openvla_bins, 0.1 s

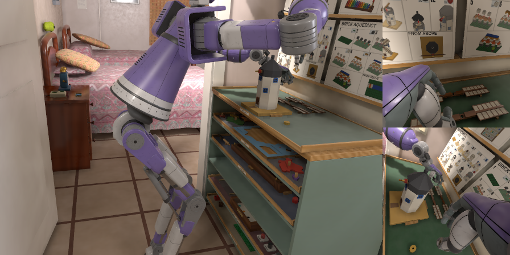R 414 -262 1204, -5 94 35, 47 -29 84, 28, tips 15 25 124, 23 68 125, 6 68 126, -10 40 66. L 482 -213 1580, 21 96 -20, -94 14 -30, 16, tips 17 -25 107, 17 -68 108, 7 -44 74, -10 -40 66. Base. Camera 1235, 5 -94 -35

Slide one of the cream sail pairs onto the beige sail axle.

128 128 128 128 128 128 74 128 128 128 128 128 128 128 128 128 128 128 128 129 129 127 128 128 130 42 128 128 128 128 128 128 128 128 128 128 128 128 128 128 128
